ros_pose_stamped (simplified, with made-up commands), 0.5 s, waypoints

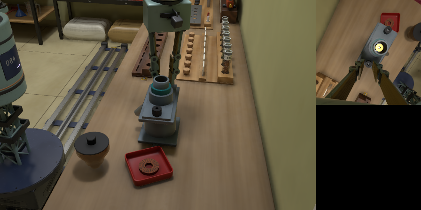R 829 -238 158, 0 0 -100, -93 -38 0, 34. Camera 940 -1075 637, -13 81 -57, 99 16 1
pose: {position: {x: 0.8294, y: -0.2383, z: 0.1582}, orientation: {x: -0.830, y: 0.558, z: 0.001, w: 0.001}}
gripper: {position: 0.0337}

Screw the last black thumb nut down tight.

pose: {position: {x: 0.8294, y: -0.2384, z: 0.1584}, orientation: {x: -0.968, y: 0.249, z: 0.002, w: 0.000}}
gripper: {position: 0.0000}
